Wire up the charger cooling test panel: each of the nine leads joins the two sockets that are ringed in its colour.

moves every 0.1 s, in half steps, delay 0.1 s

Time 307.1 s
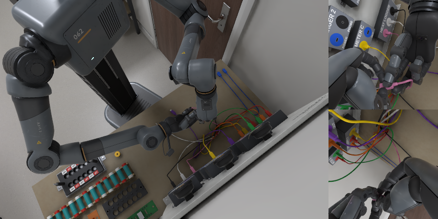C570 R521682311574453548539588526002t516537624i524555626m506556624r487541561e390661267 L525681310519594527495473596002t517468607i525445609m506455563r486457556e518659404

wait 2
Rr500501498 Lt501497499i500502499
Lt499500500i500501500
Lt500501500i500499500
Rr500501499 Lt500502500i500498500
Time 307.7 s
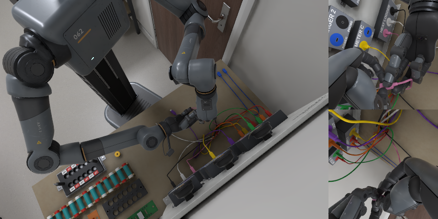C570 R521682311574453548539588526002t516537624i524555626m506556624r487542557e390661267 L525681310519594527495473596003t517469607i525445609m506455563r486457556e518659404

Lt500502500i500497500
Lt500503500i500497500
Lt500507500i501489500m500501504r500501504
Lt501504500i501488500m500502507r500503506
Lt501500500i501493500m500502507r500502507
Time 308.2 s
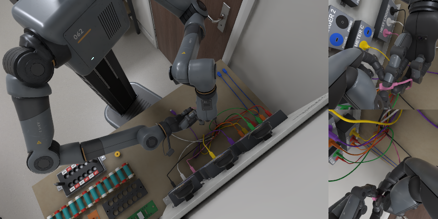C570 R521682311574453548539588527002t516537624i524555626m506556624r486542557e390661267 L525682310519594528495473596012t517475607i525437609m506456565r487458558e518659404

Li500499500m500500506r500501506
L500498500m500499505r500500504
L500496500r500500503
L498486497
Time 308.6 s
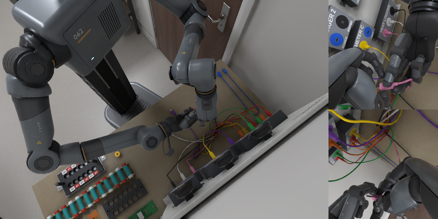C570 R521682311574453548539588526002t516537624i524555626m506556624r486542557e390661267 L525681310519594528495473596012t517473607i526433609m506456573r487460565e518659404

L493470491m500500501
L491462489
L493468491
L495480494
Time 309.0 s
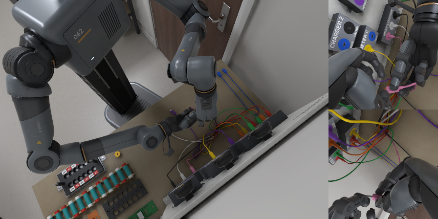C570 R521682311574453548539588526002t516537624i524555626m506556624r486542557e390661267 L524675308520594527495473596012t518473607i526433609m506456575r487460566e518657401

L499490498
hold
hold
hold
L508500504494488502500t500502500i500499500
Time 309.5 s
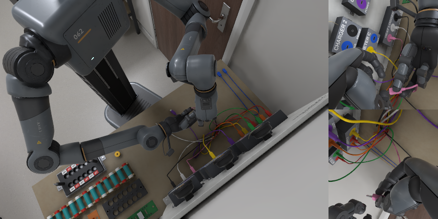C570 R521682311574453548539588526002t516537624i524555626m506556624r486542557e390661267 L523673307519594527495473596012t518473607i526433609m506456575r487460566e519656400

R502500499500502500500 L521498507487470503500
R513498490497512510500 L537494514479448506500
R526494482495526522500 L550492521473430508500
R543486471493542533500 L555492525469422509500
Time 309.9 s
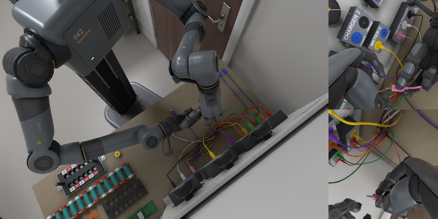C570 R522682309577455545538589525002t516537624i524555626m506556624r486542557e390661267 L527673309511597522475481595014t517475607i526432609m506456575r487460566e517659403

R557476462491554540500e558470477 L554492523468420508500
R565462459489558544500e587460474 L554492523468418508500
R563454460489554544500e606452480 L553494525469420509500
R556458461492542535500 L543496519475436507500
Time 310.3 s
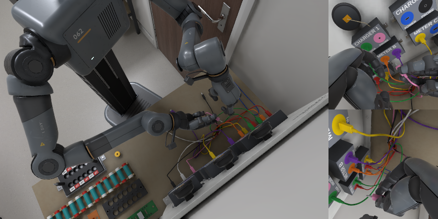C570 R534678301597481515517598509002t516537624i524555626m506556624r486542557e402654262 L539671313497600500425497566014t517475607i526432609m506456575r487460566e512666408

R547466466494530525500 L531498514481452505500
R529482472497518515500 L515498506490474503500
R515492480 L504498502497490500500
hold
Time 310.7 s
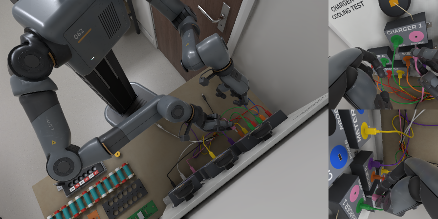C570 R544671293600501492499600502002t515537624i524555626m506556624r486542557e418646261 L546670316494598483406500535014t517475607i526432609m506456575r487460566e508670409

hold
R500500500
hold
hold
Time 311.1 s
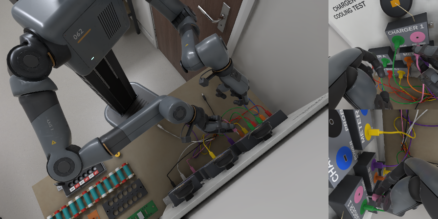C570 R545671292600501492499600502002t515537624i524555626m506556624r486542557e419646261 L546670316495599483406501534014t517475607i526432609m506456575r487460566e508670409

R502498499503500500500
R505498496505500503500
R507496492505500503500
R510496490505502503500
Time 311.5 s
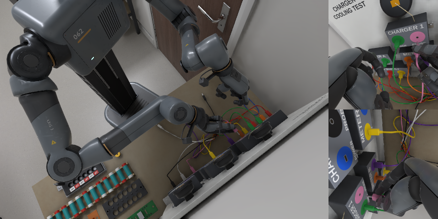C570 R546671291600503492498600504002t515537624i524555626m506556624r486542557e419645260 L546670316495599484406501534014t517475607i526432609m506456575r487460566e508670409

R508498488505502503500
R508498488
R507498487
R507498489
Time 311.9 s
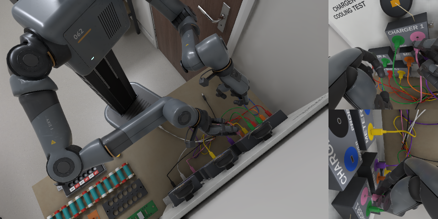C570 R548671289599505491495600507002t515537624i524555626m506556625r486542557e420644260 L546670316495599484406501534014t517475607i526432609m506456575r487460566e508670409

R505498491
R505498491
hold
hold
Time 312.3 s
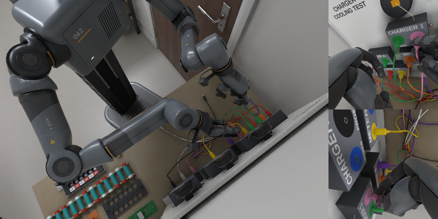C570 R548671287599505491495600507002t515537624i524555626m506556625r486542557e421643260 L546670316495599483406501534014t517475607i526432609m506456575r487460566e508670409

hold
hold
R507494489t509544475i498474487m500480488
R512492480t510548469i498471485m500477486
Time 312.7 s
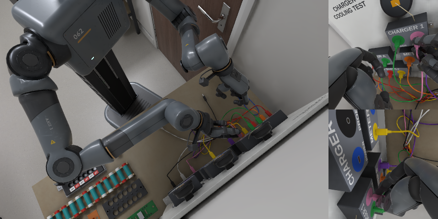C570 R549671287599505491495600507002t515537624i524555626m506556625r486542557e421643260 L546670316495599484406501534014t517475607i526432609m506456575r487460566e508670409

R517488474t510549468i498470484m500476485
R521486468499500498500
R519488469t511548468 L502502496
R516488475
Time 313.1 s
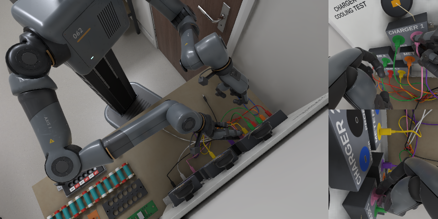C570 R550670285599506492494599508001t513539623i524556626m506557625r486542557e421641259 L546670316495598483406501534014t517475607i526432609m506456575r487460566e508670409

R510492487
R501498502
R498502507
R497502510
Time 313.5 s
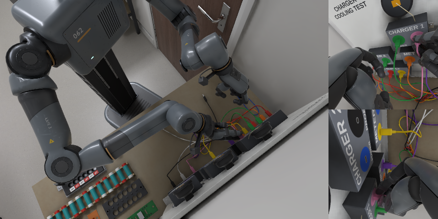C570 R550670285599506492495600508001t513539623i524556626m506558625r486542557e421641259 L546670316495599483406501534014t517475607i526432609m506456575r487460566e508670409

R496502508
hold
R496500508
hold
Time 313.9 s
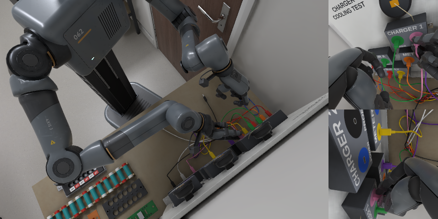C570 R550671285599505491496600507001t513538623i524556626m506558625r486542557e421642260 L546670315495599484406501534014t517475607i526432609m506456575r487460566e508670409

Rt512548470i498471485 L500498503
Rt509537480i498478489m500482489r500500502
R498500507t505510495i500499498m500497496r500498506 L499502508500498500500
Rt503490500i501510499m500508499r500498507 L499514521500490500500
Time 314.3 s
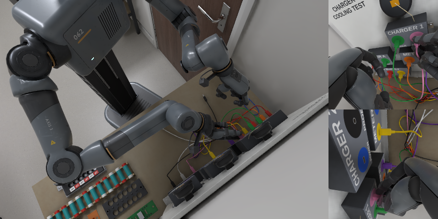C570 R550671285599505491496600507002t514538623i524556626m506558625r487542558e421642260 L546670316495599484406501534014t517475607i526432609m506456575r487460566e508670409

R497502502500500500500t503488501i501513500m500509500r500499506 L498528540500480500500e486514531
R492502499t502487501i501511499m500509501r500500505 L499546567500468500500
R488500497t501493501i500504500m500504501r500500503 L502562590500456500500
R470498501t500498500 L503572600501450502500
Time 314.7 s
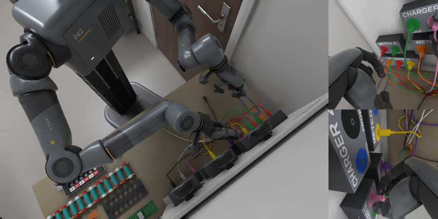C570 R549671286599505491496600507025t517526624i525569625m506568624r487540566e421642260 L547678327498598483401501515014t517475607i526432609m506456575r487460566e505673415

R451496503t499501500i500498500m500499500 L503570600501450502500
R437496507499498498500 L500570600503450500500
R433502512501494494500 L500570600503452500500e449516555
R436520522506482485500 L503572600503450500500e450512553
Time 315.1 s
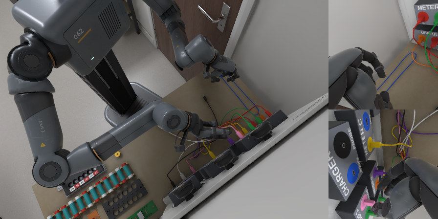C570 R538670287600504492496600507024t517526624i525567625m506567625r487540567e412642257 L547694349503599484402500478014t517475607i526432609m506456575r487460566e492680429

R446536532510468477500 L504570599503450500500
R459542538510462471500 L503572597503450500500
R467542536509462473500 L500574594503452500500
R480528526506474482500 L501570576502464499500
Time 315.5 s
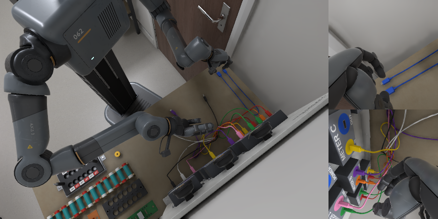C570 R527677294598487514511598515024t517526624i525567625m506567625r487540567e396646257 L548709370509599487417500444014t517475607i526432609m506456575r487460566e481682438

R493512511504488492500 L501562550502476499500
R500504503 L501546524500486500500e491500507
L502528509e501498504
hold
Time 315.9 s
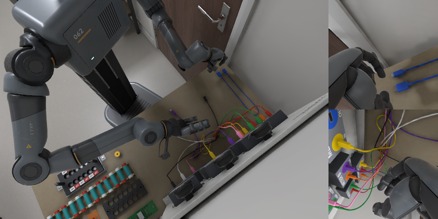C570 R525680297595481523516597518024t517526624i525567625m506567625r487540567e392648259 L549721380511599488428500431014t517475607i526432609m506456575r487460566e474683442

L499502498
hold
hold
L502508499500502500500
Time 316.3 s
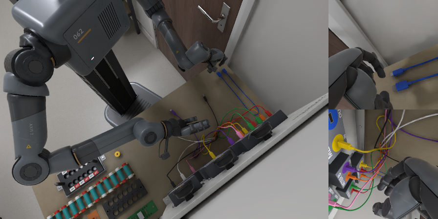C570 R525680297595481523515597518024t517526624i525567625m506567625r487540567e392648259 L548722380511599489428500431014t517475607i526432609m506456575r487460566e474683442

L503518498
L504528499500504500500
L504532499500504500500
L504530499
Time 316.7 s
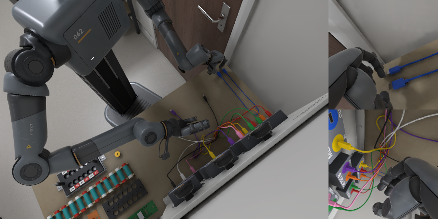C570 R525680297595481523515597518024t517526624i525567625m506567625r487540567e392648258 L549727379510599488426500433014t517475607i526432609m506456575r487460566e474683442

L502524499500502500500
L500518497
L502512496
L507506489
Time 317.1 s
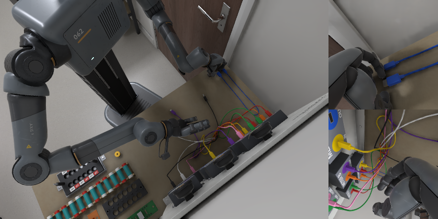C570 R525680297595481523515597518024t517526624i525567625m506567625r487540567e392648258 L550732379510599489425500434014t517475607i526432609m506456575r487460566e473683442

L509502485t500501501
L509502485i500499501
L507502489
hold
